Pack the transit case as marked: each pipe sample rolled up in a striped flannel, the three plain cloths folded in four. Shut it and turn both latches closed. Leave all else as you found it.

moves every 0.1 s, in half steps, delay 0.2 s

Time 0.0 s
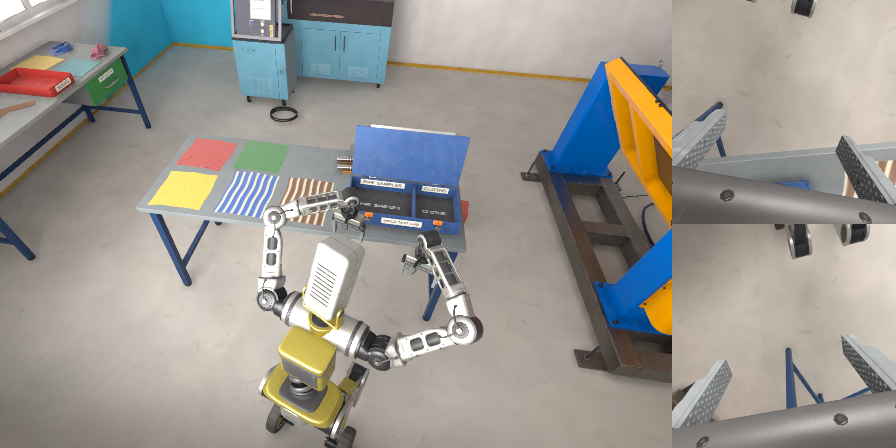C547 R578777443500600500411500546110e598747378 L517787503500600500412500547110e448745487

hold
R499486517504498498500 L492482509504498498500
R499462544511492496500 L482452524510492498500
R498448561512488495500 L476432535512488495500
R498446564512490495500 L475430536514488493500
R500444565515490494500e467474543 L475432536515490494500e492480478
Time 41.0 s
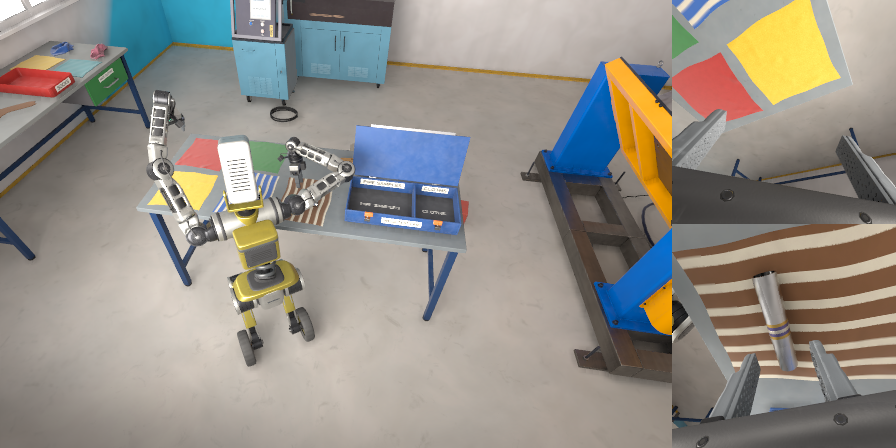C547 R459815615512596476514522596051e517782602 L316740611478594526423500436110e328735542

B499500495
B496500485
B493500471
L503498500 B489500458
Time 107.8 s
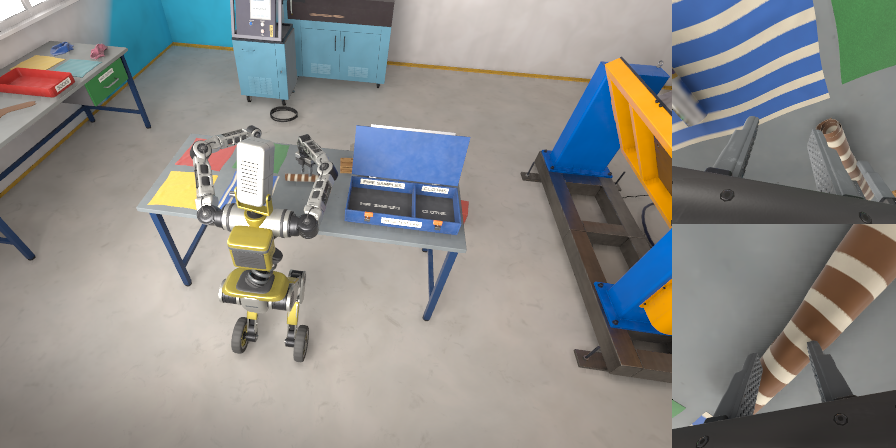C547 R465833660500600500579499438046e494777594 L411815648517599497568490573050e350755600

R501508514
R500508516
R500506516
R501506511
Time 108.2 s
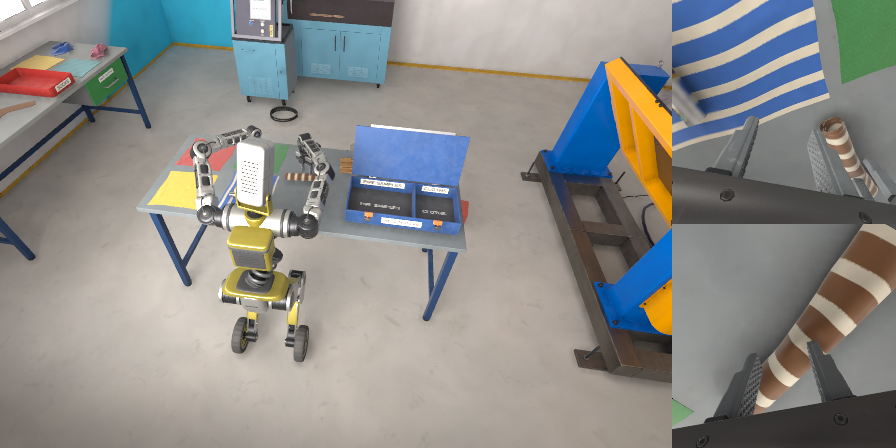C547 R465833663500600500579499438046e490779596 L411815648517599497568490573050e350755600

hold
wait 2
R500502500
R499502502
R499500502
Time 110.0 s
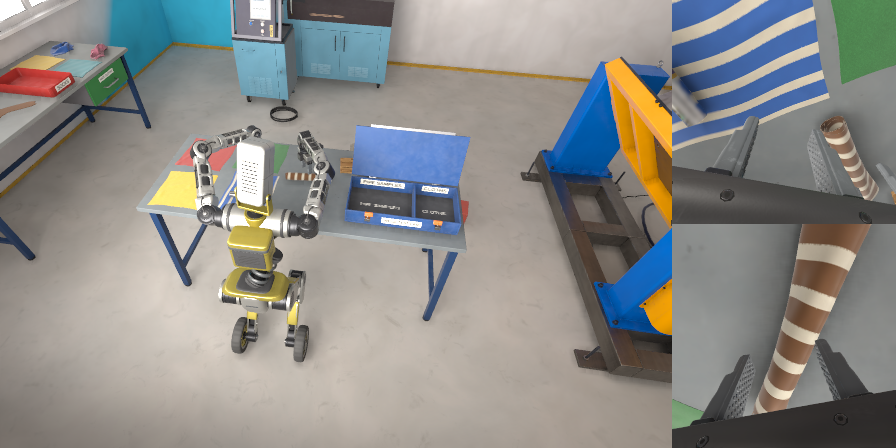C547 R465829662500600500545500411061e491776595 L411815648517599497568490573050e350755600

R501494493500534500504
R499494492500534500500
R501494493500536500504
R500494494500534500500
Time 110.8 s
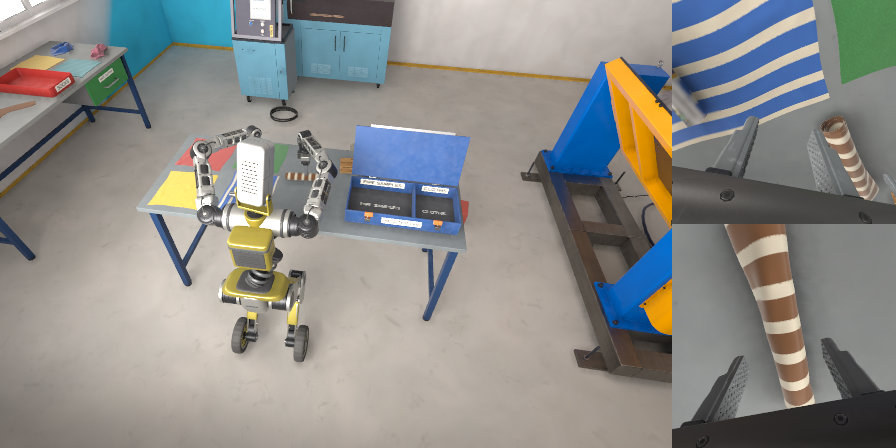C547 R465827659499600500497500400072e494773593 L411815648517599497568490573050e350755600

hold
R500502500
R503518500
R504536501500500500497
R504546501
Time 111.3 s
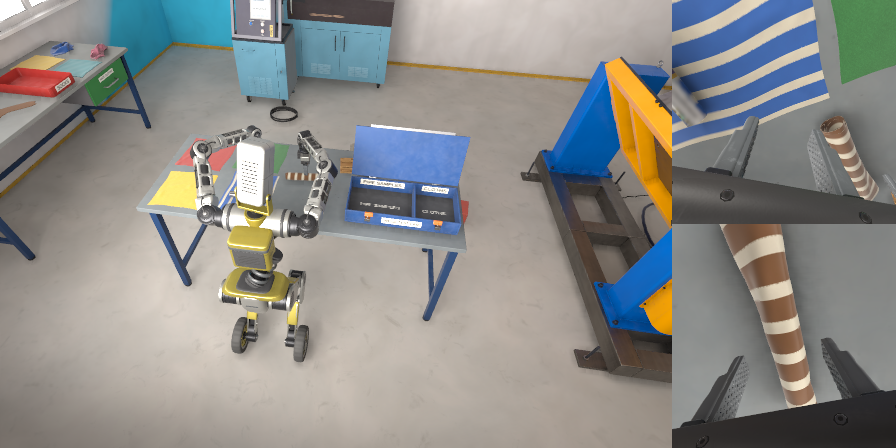C547 R465827659500600500498500400072e495773593 L411815648517599497568490573050e350755600

R503546500500498500500
R504544498
R503540500
R502524501
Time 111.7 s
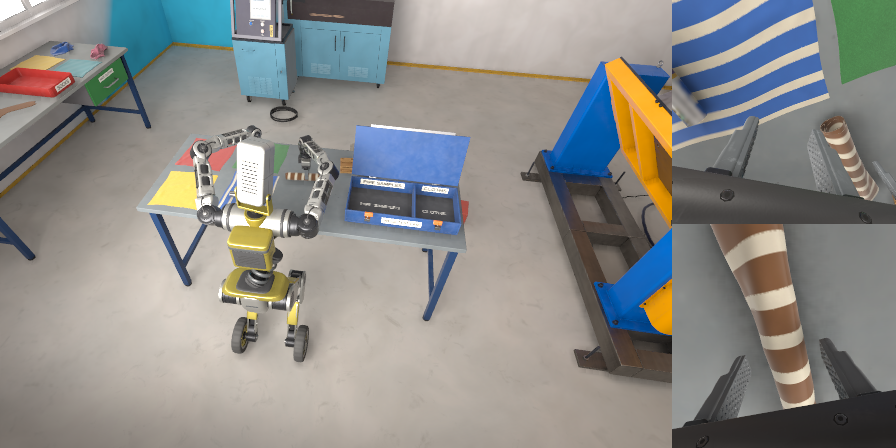C547 R466837659500600500498500400069e496778594 L411815648517599497568490573050e350755600

hold
hold
R500500500
R500500500500500500494
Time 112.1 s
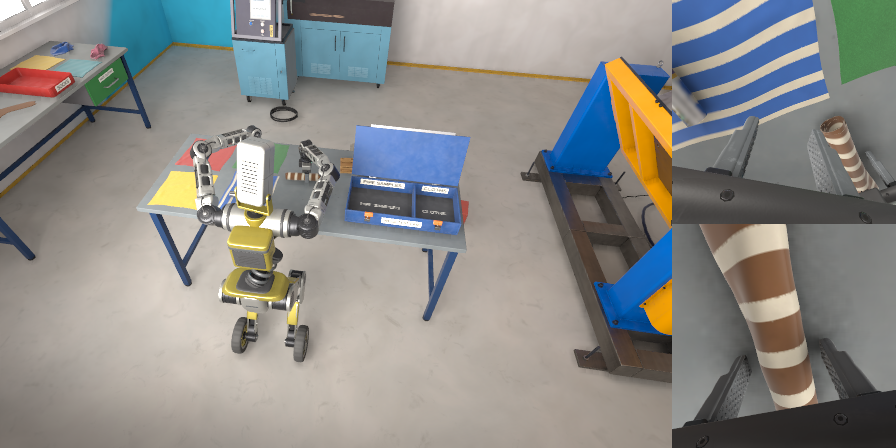C547 R466841659500600500498500400069e497779594 L411815648517599497568490573050e350755600

hold
hold
R500500500500500500494
hold
R500500500500500500494
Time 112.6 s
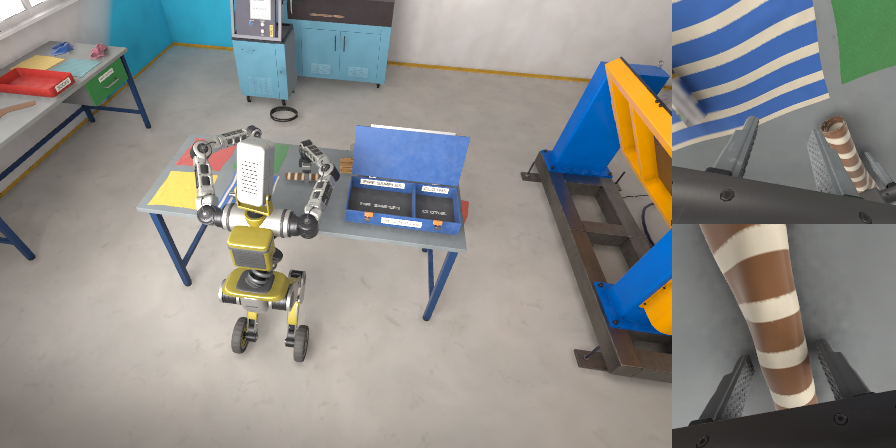C547 R466841659500600500498500400057e497779594 L411815648517599497568490573050e350755600

hold
R500500500500500500494
hold
R500500500500500500494
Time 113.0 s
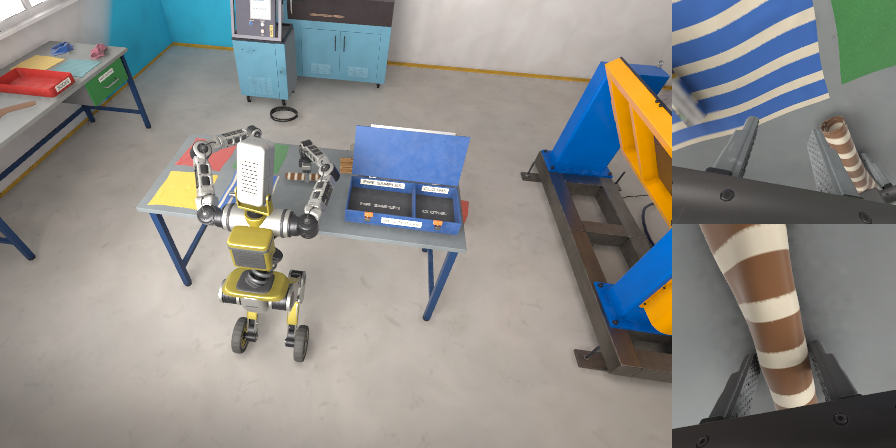C547 R466841659500600500498500400045e497779594 L411815648517599497568490573050e350755600

hold
R500500500500500500494
hold
R500500500500500500494
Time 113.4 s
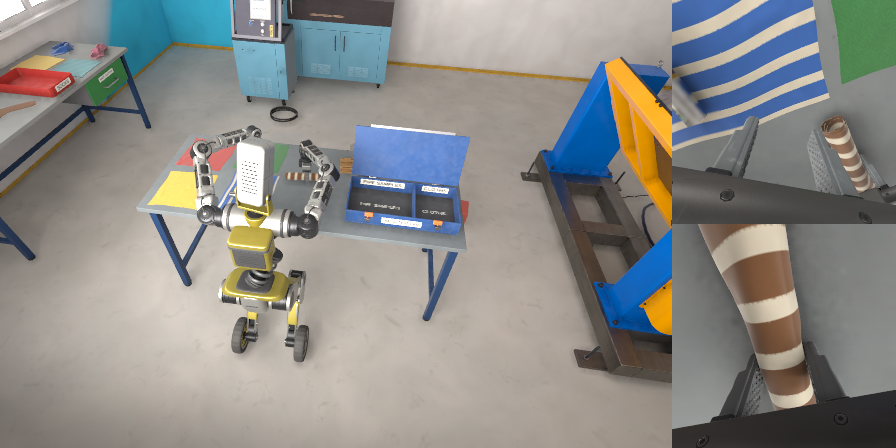C547 R466841659500600500498500400037e497779594 L411815648517599497568490573050e350755600

hold
R500500500500500500494
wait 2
R500486500
R501472498
R500464497
R500462497
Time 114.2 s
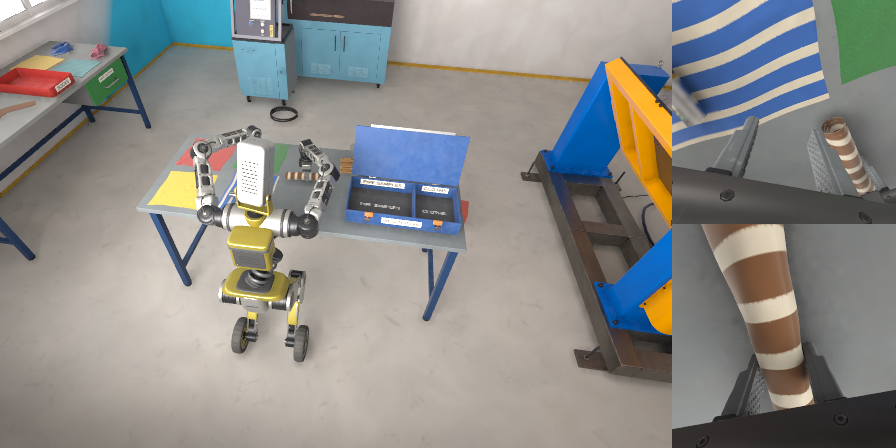C547 R466839659500600500498500400037e497778594 L411815648517599497568490573050e350755600

R498462499
R498466499
R500480497
hold
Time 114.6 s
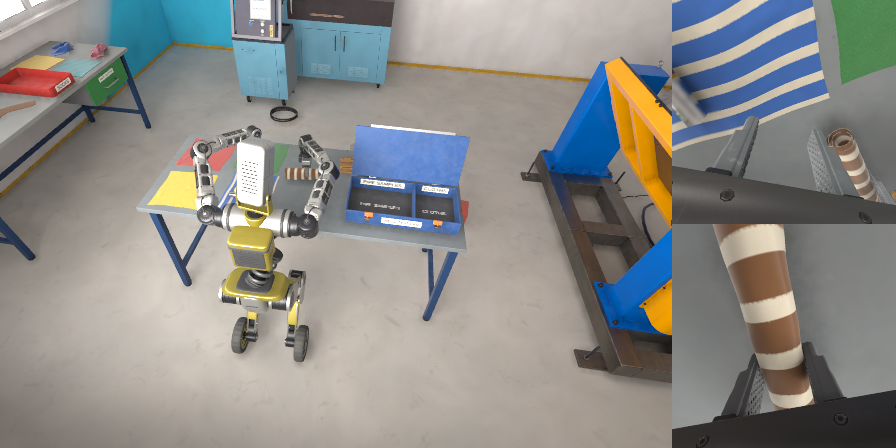C547 R466831659500600500498500400037e496775593 L411815648517599497568490573050e350755600

hold
hold
hold
hold
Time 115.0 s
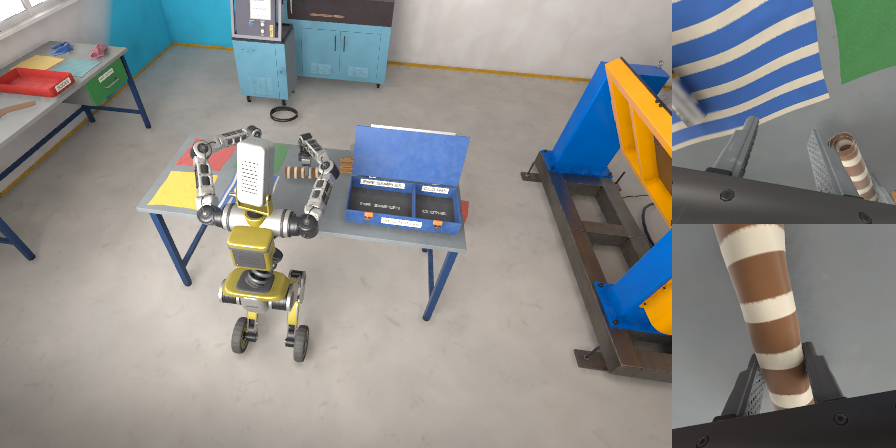C547 R466830658500600500498500400037e496774593 L411815648517599497568490573050e350755600

hold
R502472476500502500500
R507448451500504500500
R514440443500504500500e541450461
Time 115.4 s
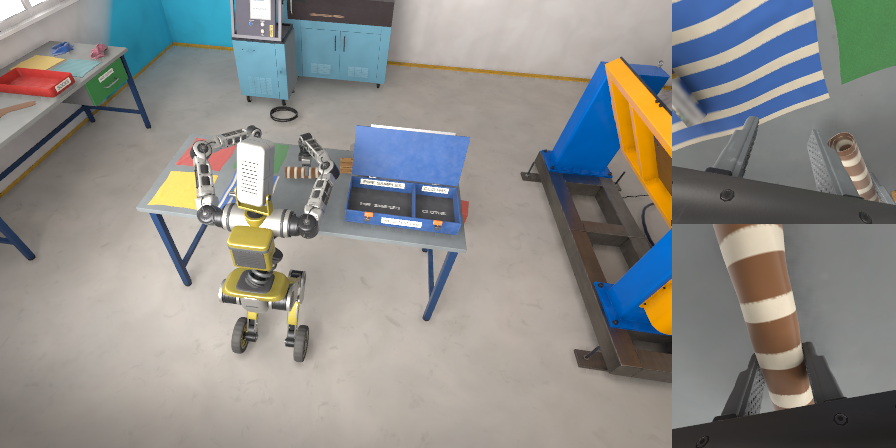C547 R466829656500600500498500400037e498772591 L411815648517599497568490573050e349755600

R517450446
R524460450498502499500
R531468451498504499500
R538474451
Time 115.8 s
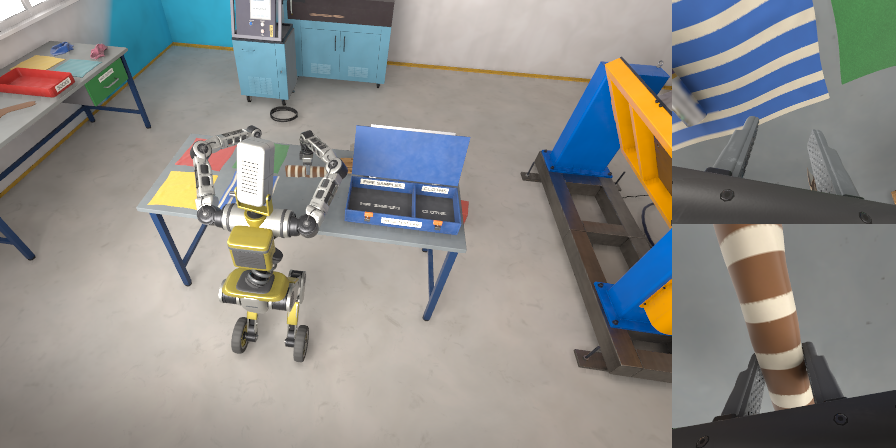C547 R470818645500600500496500400037e508763583 L411815648517599497568490573050e350755600

R547478451500502500500
R553480450500504500500
R557482448
R560484451499502502500
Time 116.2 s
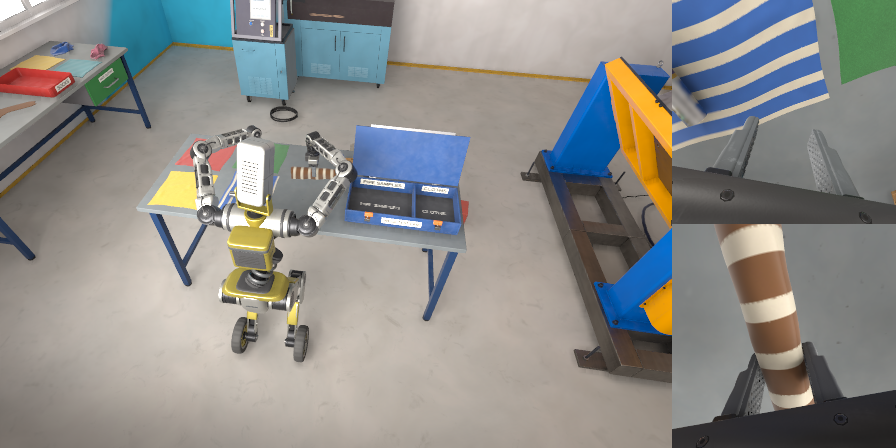C547 R480813634501600501493501400037e519761573 L411815648517599497568490573050e350755600

R563488451499504502500
R564492455
R565494460498502499500
R564494465498502499500
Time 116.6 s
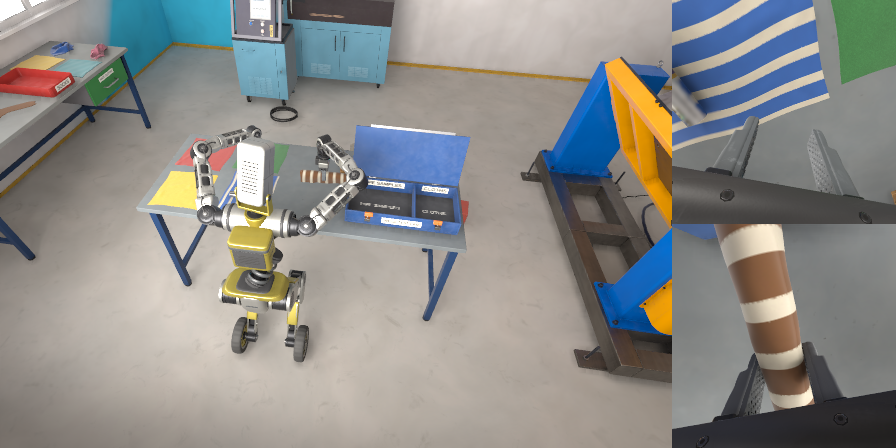C547 R494810623500600500491500400037e530763561 L411815648517599497568490573050e350755600

R564496468500502500500
R566498472
R566500475498502499500e524516460
R566498477e520514464
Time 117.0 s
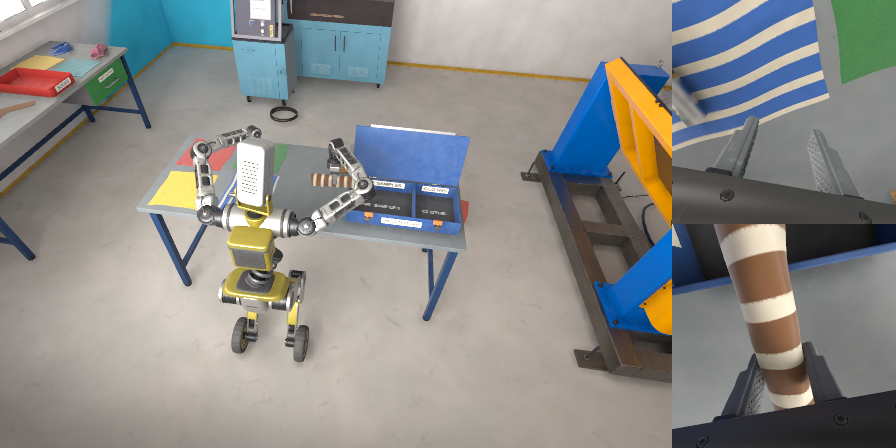C547 R509810616500600500489500401037e538768551 L411815648517599497568490573050e349755600

R568498479500502500500e518518466
R571500481
R571498484500502500500
R571498487
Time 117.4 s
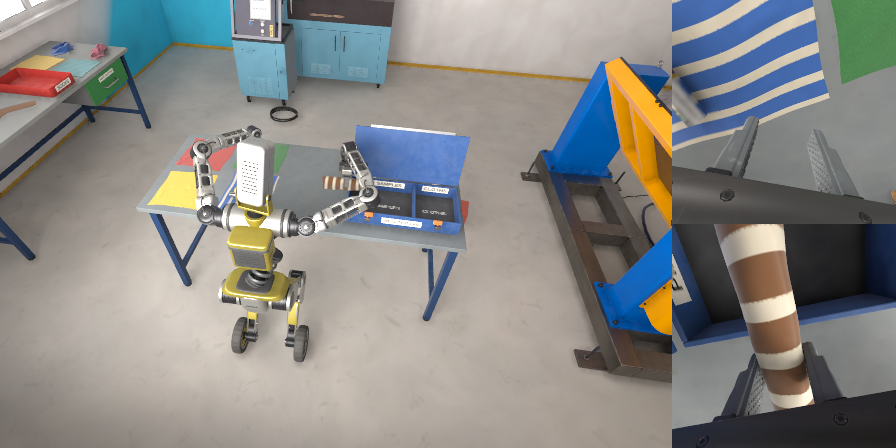C547 R524810611499600500488500401037e542772543 L411815648517599497568490573050e349755600

R573500488500502497500
R576502491
R578500495500502500500
R578500498500502500500
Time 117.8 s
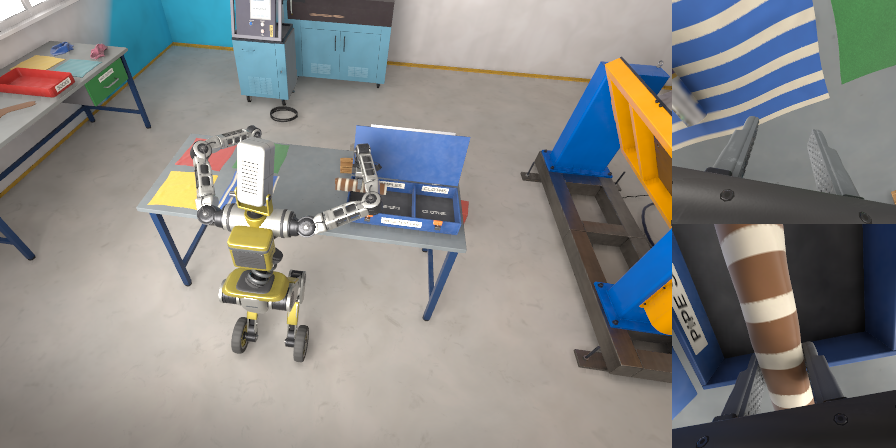C547 R540811608500600500487500401037e544776539 L411815648517599497568490573050e350755600

R578502501e499498504
R581502503501502498500e497492510
R577502505
R547502503
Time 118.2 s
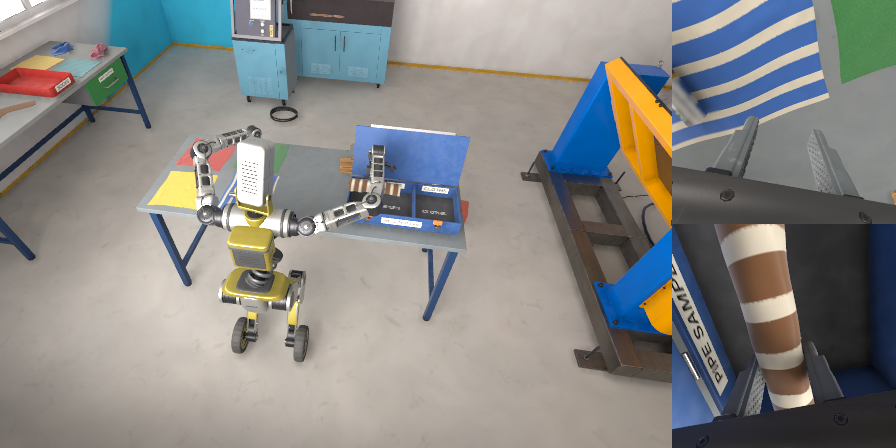C547 R558811608500600500485500401037e544776540 L411815648517599497568490573050e349755600

hold
hold
hold
R500498500
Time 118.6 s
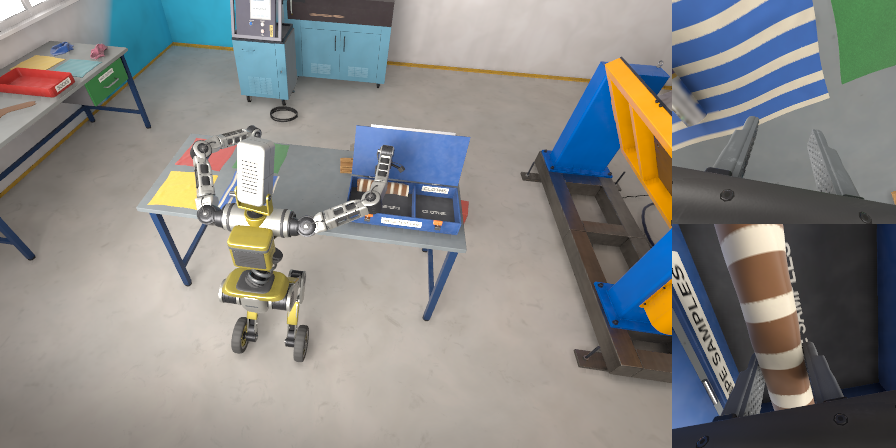C547 R564812609500600500485500401037e544776542 L411815648517599497568490573050e349755600

hold
hold
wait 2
R501512508
R503528515
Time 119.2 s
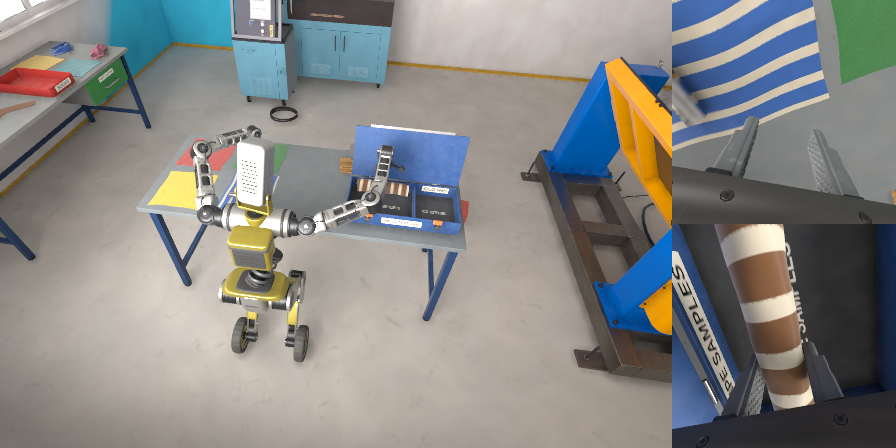C547 R564812609500600500485500401037e544776542 L411815648517599497568490573050e349755600

R504536517
R503534515
R502534513
R502536510
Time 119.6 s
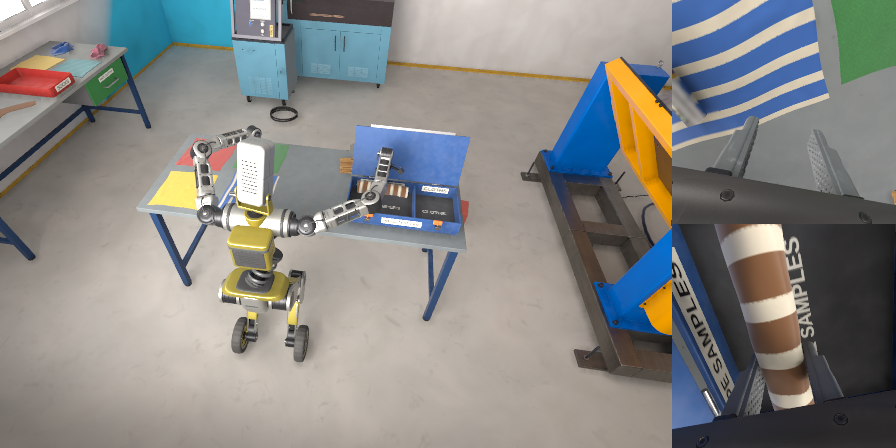C547 R565819612500600500485500401037e544777544 L411815648517599497568490573050e349755600

R502536507
R502534504
R500536500
R500538500
